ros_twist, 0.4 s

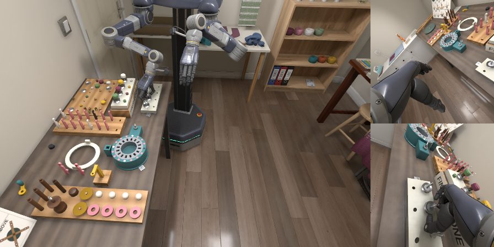R 528 -34 885, 0 0 -100, 93 -37 0, 29, tips 16 17 107, 16 77 108, 6 43 74, -10 40 66, -22 40 58. L 559 205 1097, 0 0 -100, -100 0 0, 96, tips 15 12 123, 21 -106 124, 4 -106 125, -13 -107 122, -28 -104 102. Base. Camera 1361 421 1629, -67 -18 -72, -27 96 1

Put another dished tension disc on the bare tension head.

right_twist: {linear: {x: -0.002, y: 0.000, z: 0.120}, angular: {x: 0.00, y: 0.00, z: 0.00}}
right_gripper: {position: 0.029}
right_thumb: {thumb_x: 0.000, thumb_y: 0.000, thumb_z: 0.000}
right_index: {index_x: 0.000, index_y: 0.000, index_z: 0.000}
right_middle: {middle_x: 0.000, middle_y: -0.001, middle_z: 0.003}
right_ring: {ring_x: 0.000, ring_y: 0.000, ring_z: 0.000}
right_little: {little_x: 0.001, little_y: -0.003, little_z: 0.005}
left_twist: {linear: {x: 0.000, y: 0.000, z: 0.000}, angular: {x: 0.00, y: 0.00, z: 0.00}}
left_gripper: {position: 0.096}
left_thumb: {thumb_x: 0.000, thumb_y: 0.000, thumb_z: 0.000}
left_index: {index_x: 0.000, index_y: 0.000, index_z: 0.000}
left_middle: {middle_x: 0.000, middle_y: 0.000, middle_z: 0.000}
left_ring: {ring_x: 0.000, ring_y: 0.000, ring_z: 0.000}
left_little: {little_x: 0.000, little_y: 0.000, little_z: 0.000}
cmd_vel: {linear: {x: 0.000, y: 0.000}, angular: {z: 0.000}}
